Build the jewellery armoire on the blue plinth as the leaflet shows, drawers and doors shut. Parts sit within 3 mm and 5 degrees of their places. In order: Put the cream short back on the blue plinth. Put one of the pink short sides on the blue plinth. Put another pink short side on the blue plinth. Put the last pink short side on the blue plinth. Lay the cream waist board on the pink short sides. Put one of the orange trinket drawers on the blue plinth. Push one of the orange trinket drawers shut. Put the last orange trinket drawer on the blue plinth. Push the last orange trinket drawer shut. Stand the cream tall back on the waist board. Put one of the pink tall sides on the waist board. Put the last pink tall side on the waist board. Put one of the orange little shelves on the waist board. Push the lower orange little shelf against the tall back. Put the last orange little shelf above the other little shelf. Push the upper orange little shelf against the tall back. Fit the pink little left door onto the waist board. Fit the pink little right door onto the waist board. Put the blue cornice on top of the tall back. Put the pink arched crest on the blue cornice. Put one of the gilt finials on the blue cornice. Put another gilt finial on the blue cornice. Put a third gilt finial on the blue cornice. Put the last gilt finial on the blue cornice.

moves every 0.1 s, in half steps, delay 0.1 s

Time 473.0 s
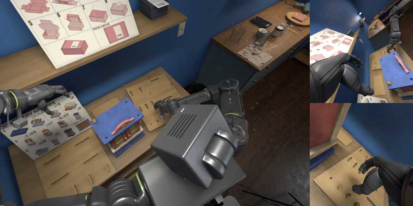C558 R515726371500600500440500580040t513513604i520566605m505566605r491534556l482533550e600653363 L418620320509598515452518414066t513500605i520422606m505421605r492467555l482467550e407619231

R503626497e469564486
R502606496e471554487
R502576496
hold
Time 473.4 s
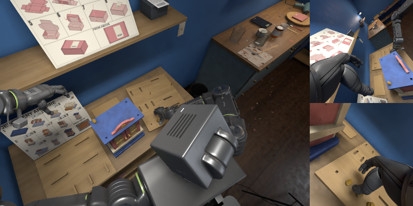C558 R515746371500600500440500580040t513513604i520566605m505566605r491534556l482533550e595663361 L418620320509598515452518414066t513500605i520422606m505421605r492467555l482467550e407619231

R501518498
hold
hold
R503500499
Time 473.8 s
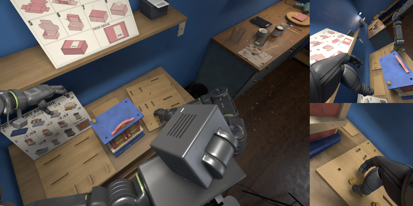C558 R515749371500600500440500580040t513513604i520566605m505566605r491534556l482533550e594667360 L417620320509598515452518414066t513500605i520422606m505421605r492467555l482467550e407619231

Rt500501500i500499500
R503512499t500505500i500495500m500495500
R502532501
R502548501t500505500i500495500m500495500
R500554500t500504500i500495500m500495500
R503542499t500504500i500495500m500495500
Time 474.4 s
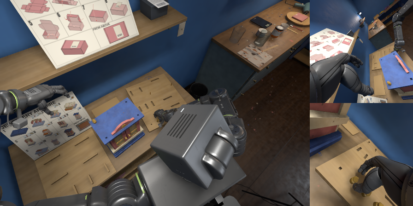C558 R515753371500600500440500580031t513517604i520561605m505561605r491534556l482533550e593669360 L418620320509598515452518414066t513500605i520422606m505421605r492467555l482467550e407619231

R503526499t500504500i500495500m500495500
Rt500504500i500495500m500495500
R503504499t499504500i500495500m500495500
Rt499504500i500494500m500495500
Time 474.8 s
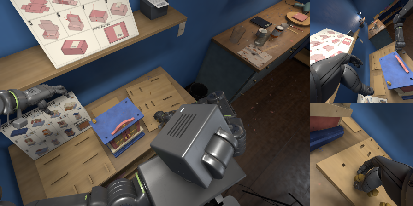C558 R515759371500600500440500580020t513522605i520554606m505555605r491534556l482533550e591672358 L417620320509598515452518414066t513500605i520422606m505421605r492467555l482467550e407619231

Rt500504500i500494500m500495500
Rt500501500i500499500m500495500
Rm500495500
Rt501505499i500496499m500499499
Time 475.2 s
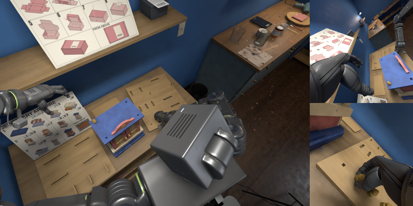C558 R515759371500600500440500580013t512524605i520550606m505550606r491534556l482533550e591672358 L417620320509598515452518414066t513500605i520422606m505421605r492467555l482467550e407619231

Rt501511497i499493498m500497498r500500498l500500499
Rt501513496i499492497m500496497l501500498
Ri499493498r500500497
Rm499495498l501500498
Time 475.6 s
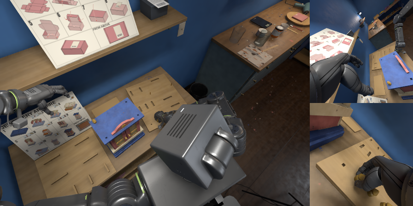C558 R515759371500600500440500580011t512525604i520549606m506549605r491534554l482533548e591672358 L417620320509598515452518414066t513500605i520422606m505421605r492467555l482467550e407619231

Rt502512497i498493498r500500498l501500498
Rr500500498l500500498
Ri498492497r500500498l500500498
Rt501513496r500500498l500500498
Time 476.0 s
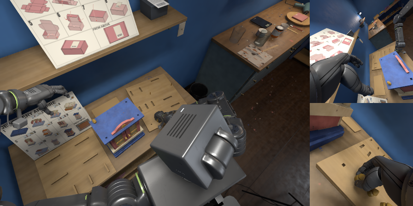C558 R515759371500600500440500580011t512526604i520549606m505549605r491534551l482533546e591672358 L417620320509598515452518414066t513500605i520422606m505421605r492467555l482467550e407619231

R503486499r500500498
R503466499r500501498l500501498e506478511
R503436499e514462517
R503408499e521448521
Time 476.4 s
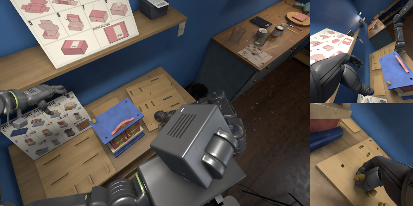C558 R515756371500600500440500580010t512526604i520549606m505549605r492534549l482534544e592671359 L417620320509598515452518414066t513500605i520422606m505421605r492467555l482467550e407619231

R501382498t502513496m500494497r500501498l500501499e528436522
R501366498t502514496i498491497e531432519
R501358498t502516495m500493497r500501499e529426518
R497354497e526426516
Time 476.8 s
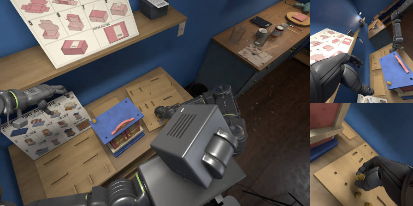C558 R515739371500600500440500580010t512526604i520549606m505549605r492535547l482535543e596662362 L418620320509598515452518414066t513500605i520422606m505421605r492467555l482467550e407619231

R488354497e512428517
R474356495500498500500e496434518
R459362494e475436521
R440368492500496500500e458440525
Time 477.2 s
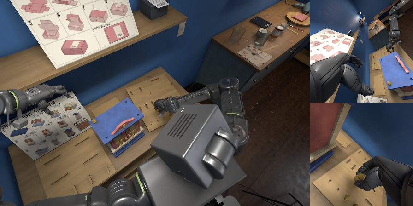C558 R512716371500600500440499580010t512526604i520549606m505549605r492536547l482535543e599651364 L418620320509598515452518414066t513500605i520422606m505421605r492467555l482467550e407619231

R425376490e437442526
R415382487499496502500e420430525
R407390488499496502500e404410522 Le498502504
R398398486e392404514
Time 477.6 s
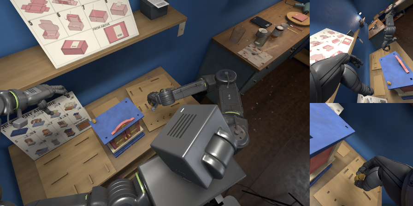C558 R501697370499600500438499579010t512526604i520549606m505549605r492536547l482535543e591642368 L418620320508598515452517414066t513500605i520422606m505421605r492467555l482467550e407619231

R390410486502496501500e387400505
R381424485501494503500e377418494
R377438485e382440488
R379454486501494503500
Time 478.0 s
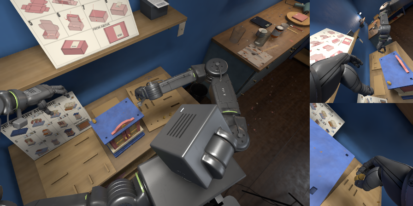C558 R483684368499600500436499577010t512526604i520549606m505549605r492536547l482535543e573627370 L417620320508598515452517414066t513500605i520422606m505421605r492467555l482467550e407619231

R398474488
R425498490
R455510492501498503500
hold
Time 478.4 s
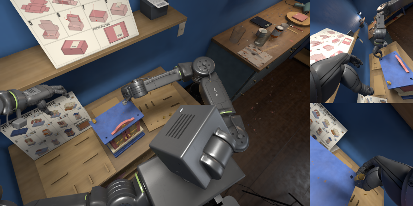C558 R467680366499600500435499576010t512526604i520549606m505549605r492536547l482535543e557623367 L417620320509598515452518414066t513500605i520422606m505421605r492467555l482467550e407619232

hold
hold
hold
hold
hold
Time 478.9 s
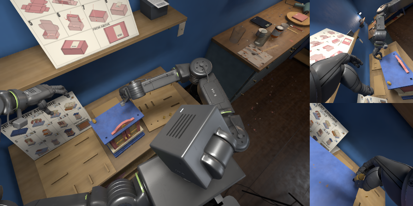C558 R465681366498600501435498576010t512526604i520549606m505549605r492536547l482535543e555625367 L418620320509598515452518414066t513500605i520422606m505421605r492467555l482467550e407619232

R502502501
R502504501502500501500
R502506501
R503508499t503515495i498490496
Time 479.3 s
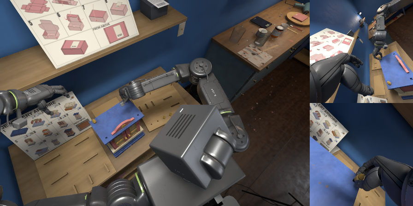C558 R465682366498600501435498576010t512526604i520549606m505549605r492536547l482535543e555625367 L417620320509598515452518414066t513500605i520422606m505421605r492467555l482467550e407619232

R504510500
R505510498
R505512498
R503512497
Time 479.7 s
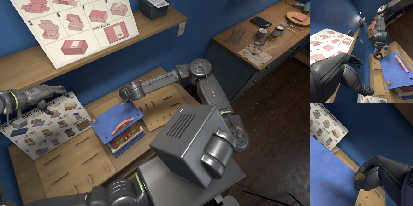C558 R465683366498600501435497576010t513526604i520549606m505549605r492536547l482535543e554626367 L417620320509598515452518414066t513500605i520422606m505421605r492467555l482467550e407619232

R503512499
R503510499
hold
hold
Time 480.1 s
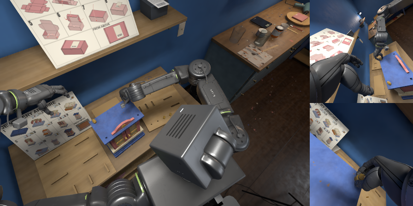C558 R465685366498600501435497576010t513526604i520549606m505549605r492536547l482535543e554627367 L417620320509598515452518414066t513500605i520422606m505421605r492467555l482467550e407619232

hold
Rt501511497i499493498m500496498
Rt500503499i500498499m500499499
Rt500499500i500501500m500501500
Rt500499500i499501500m500501500
Rt500498500i499502500m500502500
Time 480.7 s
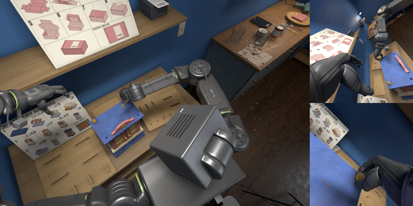C558 R465685366498600501435497576013t512524604i521550606m505550605r492536547l482535543e554627367 L417620320509598515452518414066t513500605i520422606m505421605r492467555l482467550e407619232

Rt500498500i500502500m500502500
Rt500494500i500508500m500508500r500500501l500500501
Rt500489500i500513499m500512500l500499503
Rt500489500i500513499m500513500r500498505l500498505
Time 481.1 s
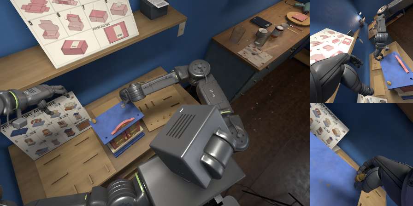C558 R465686366498600501435497576022t512520604i520556606m505555605r492536548l482535543e554627367 L417620320509598515452518414066t513500605i520422606m505421605r492467555l482467550e407619232

Rr500499503l500499503
Rt500497500
Rt501500500r500500502l501500501
R505494498
R507470499
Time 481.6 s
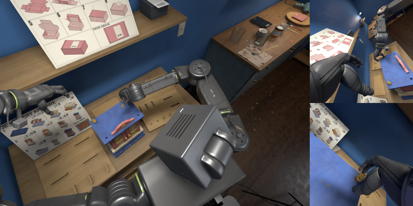C558 R465686366498600501435497576042t512511604i520566605m505566605r492534551l482533547e554627367 L417620320509598515452518414066t513500605i520422606m505421605r492467555l482467550e407619232

R517452501t500501500r500500502l500500501e515470500
R549474507500502500500l500500501e541482508
R584510514r500500502l500500501e575498515
R611550518498504499500l500500501e597518518
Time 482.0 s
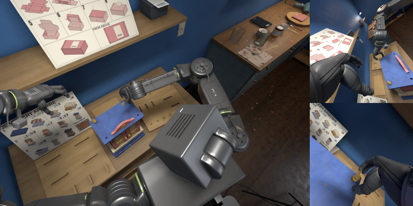C558 R467681367498600502435497576041t513512604i520566605m505566605r492534554l482533548e557624367 L417620320509598515452518414066t513500605i520422606m505421605r492467555l482467550e407619231

R622568521498504499500l500500501
R624580522
R619588520499504497500
R613596517499504497500
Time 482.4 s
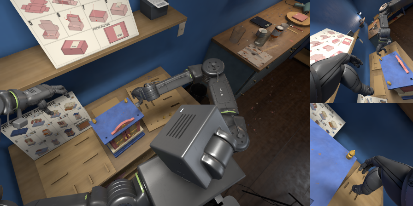C558 R484690370497600501436497577041t513513604i520566605m505566605r492534555l482533550e572628370 L418620320509598515452518414066t513500605i520422606m505421605r492467555l482467550e407619232

R607602516499504497500e585550493
R603608516
R599612515499504497500
R596616516
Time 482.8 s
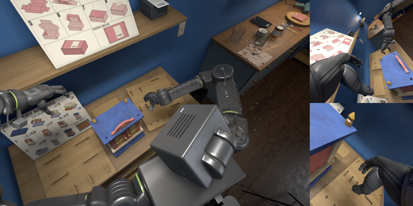C558 R501705373498600501438498578041t513513604i520566605m505566605r492534555l482533550e587636369 L417620320509598515452518414066t513500605i520422606m505421605r492467555l482467550e407619231

R593618514
R590618515500502500500e557552478
R586620513500502500500e546552477
R578622512e532552479
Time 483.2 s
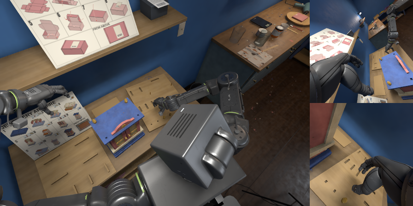C558 R515723375499600500439499579041t513513604i520566605m505566605r492534555l482533550e597646366 L418620320509598515452518414066t513500605i520422606m505421605r492467555l482467550e407619231

R566620509501502498500
R547608504
R528588502500502500500
R513556500
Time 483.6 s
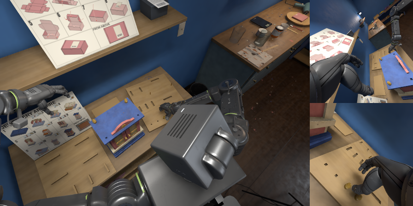C558 R526742377500600500440500580041t513513604i520566605m505566605r492534555l482533550e601654363 L418620320509598515452518414066t513500605i520422606m505421605r492467555l482467550e407619232

R505528498
R503510499500500500500
hold
R501500498
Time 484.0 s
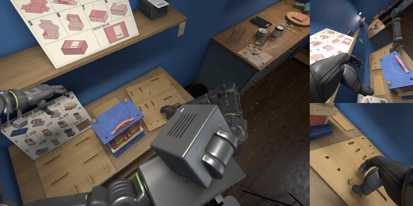C558 R527749377500600500440500580041t513513604i520566605m505566605r492534555l482533550e601658362 L418620320509598515452518414066t513500605i520422606m505421605r492467555l482467550e407619232

hold
R501504498t500503500i500497500m500497500
R501522498t500505500i500495500m500495500
R501540498t500505500m500495500
R502552501t500504500i500496500m500495500
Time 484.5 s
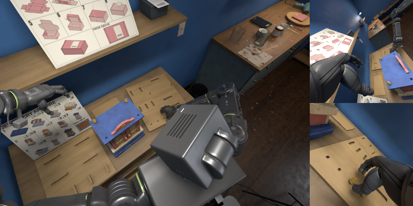C558 R527750377500600500440500580036t513515605i520564605m505564605r492534555l482533550e600659362 L418620320509598515452518414066t513500605i520422606m505421605r492467555l482467550e407619232

R501550498t500504500i500496500m500495500e478530496
R501534498t500504500i500496500m500495500
R501518498t500504500i500496500m500495500
Rt500504500i500496500m500495500
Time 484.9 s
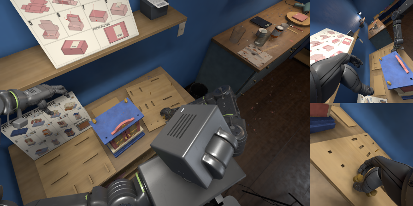C558 R527758377500600500440500580025t513520605i520559605m505557605r492534555l482533550e597663361 L418620320509598515452517414066t513500605i520422606m505421605r492467555l482467550e407619232

Rt500504500i500496500m500495500
Rt500504500i500496500m500495500
Rt500504500i500496500m500495500
Ri500496500m500495500
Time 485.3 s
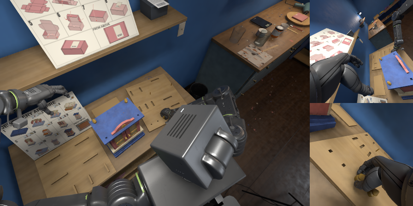C558 R527759377500600500440500580016t513524605i520554605m505551605r492534555l482533550e597664361 L418620320509598515452518414066t513500605i520422606m505421605r492467555l482467550e407619232

Rt499500500i500496501m500500499
R503500499i500496500
Rt500503499i500498500m500498499
Rt501509498i499498499m500495499
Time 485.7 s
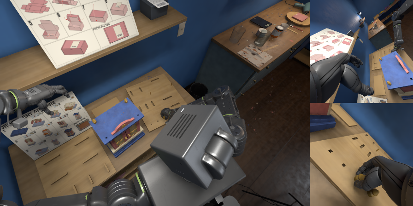C558 R527759377500600500440500580014t513524605i520550606m505550605r492534555l482533550e597664361 L418620320509598515452518414066t513500605i520422606m505421605r492467555l482467550e407619232

Rt501514496i499496498m500493498r500500497l501500498
hold
Ri499495498
Rr500500498l500500498
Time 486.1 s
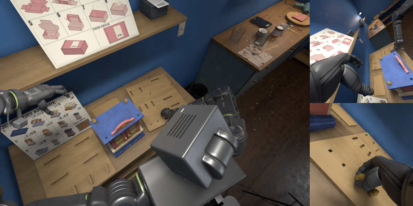C558 R527759377500600500440500580011t513526605i520550605m505549605r492534553l482533548e597664361 L418620320509598515452518414066t513500605i520422606m505421605r492467555l482467550e407619232

Rm500493497r500500498
R503494499
R503474499r500500498l501501498
R503448499
R501414498t501513496i499494498r500500498
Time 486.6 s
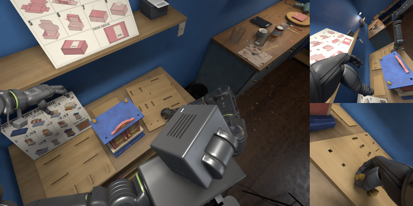C558 R527758377500600500440500580011t513526605i520550605m506549605r492534551l482533546e597663361 L418620320509598515452518414066t513500605i520422606m505421605r492467555l482467550e407619232

R501388498r500501498l500500498e530430512
R501366498t501514496m499492497e535418510
R501356498t502515495i498493498m499491496l499501499e537414506
R498350495t502516495r499501499e539416501
